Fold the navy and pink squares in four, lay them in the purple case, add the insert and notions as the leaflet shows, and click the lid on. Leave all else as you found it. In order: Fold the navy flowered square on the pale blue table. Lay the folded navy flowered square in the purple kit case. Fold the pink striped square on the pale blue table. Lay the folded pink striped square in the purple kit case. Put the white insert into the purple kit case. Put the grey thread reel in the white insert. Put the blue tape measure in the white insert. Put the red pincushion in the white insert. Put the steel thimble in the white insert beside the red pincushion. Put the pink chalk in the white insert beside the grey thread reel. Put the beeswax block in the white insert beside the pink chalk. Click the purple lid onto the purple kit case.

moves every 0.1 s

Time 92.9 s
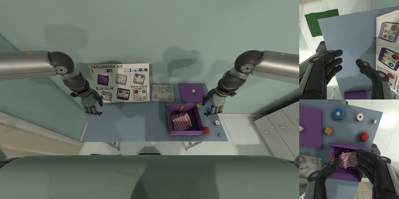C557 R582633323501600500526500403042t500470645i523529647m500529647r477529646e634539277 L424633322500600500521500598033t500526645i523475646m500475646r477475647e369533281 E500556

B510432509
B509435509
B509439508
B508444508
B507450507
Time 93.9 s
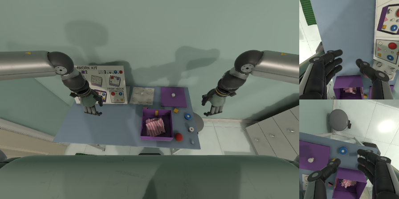C557 R581633323500600500526500404042t500470645i523529647m500529647r477529646e632539277 L423633322500600500521500598033t500526645i523475646m500475646r477475647e368533281 E500556

hold
hold
hold
hold
L504499501
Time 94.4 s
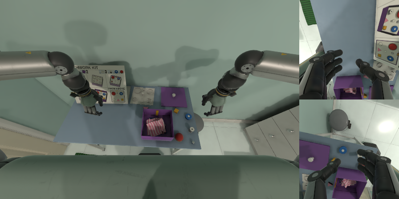C557 R582633323501600500526500403042t500470645i523529647m500529647r477529646e634539277 L424633322500600500521500598033t500526645i523475646m500475646r477475647e370533281 E500556

L513499511500501500500
L524499523500502500500
L533499532500502500500
L537499537500502500500
L538500537500503500500
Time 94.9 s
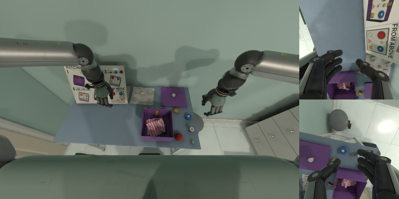C557 R582633323501600500526500403042t500470645i523529647m500529647r477529646e634539277 L437633335500600499524501597033t500526645i523475646m500475646r477475647e382531296 E500556

L539499537501503500500e543497533
L538499537501503500500e546497530
L538499536501503500500
L539499537501503500500
L538499537501503500500
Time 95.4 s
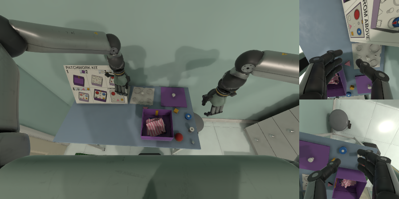C557 R581633323500600500526500403042t500470645i523529647m500529647r477529646e633539277 L459633356500600499529501596033t500526645i523475646m500475646r477475647e407530312 E500556

L537499538
L537500538501502500500
L536506536501503500500
L533513533501503500500
L524524524501502500500
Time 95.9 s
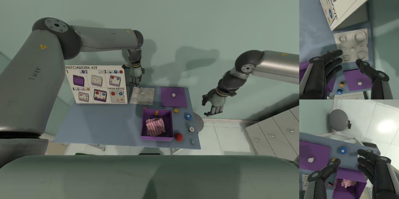C557 R581633323500600500526500403042t500470645i523529647m500529647r477529646e633539277 L480637377500600499534501594033t500526645i523475646m500475646r477475647e436537320 E500556

L514535515
L505541507
L500542502
L498540499
L498536498
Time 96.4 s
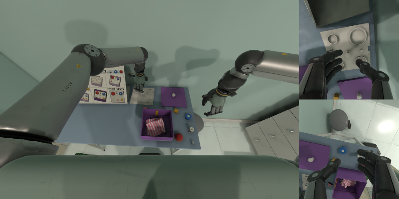C557 R581633323500600500526500404042t500470645i523529647m500529647r477529646e633539277 L483659380500600499534501594033t500526645i523475646m500475646r477475647e448554321 E500556

L499522498
L499506498501500500500
hold
hold
hold
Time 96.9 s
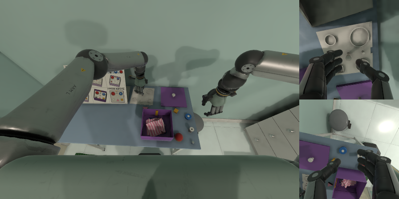C557 R581633323500600500526500403042t500470645i523529647m500529647r477529646e633539277 L483663380500600500534500594033t500526645i523475646m500475646r477475647e449558320 E500556

hold
hold
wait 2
L498498498
L497499498
L498499498
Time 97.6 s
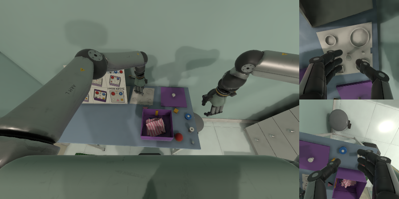C557 R581633323500600500526500403042t500470645i523529647m500529647r477529646e633539277 L483663380500600500534500594033t500526645i523475646m500475646r477475647e449558320 E500556

hold
hold
L503506495
L505513493
L504517494
L500517498
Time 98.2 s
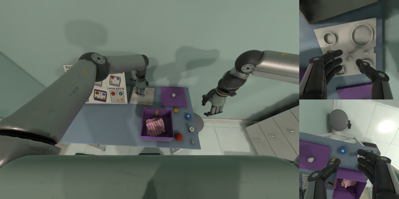C557 R581633323500600500526500403042t500470645i523529647m500529647r477529646e633539277 L485667379500600500534500594033t500526645i523475646m500475646r477475647e450561320 E500556

L499518498
L499517498t500499500i500501500m500501500r500502500
L499511498t500496500i500505500m500505500r500505500
L499505499
Lt500496500i500505500m500505500r500505500
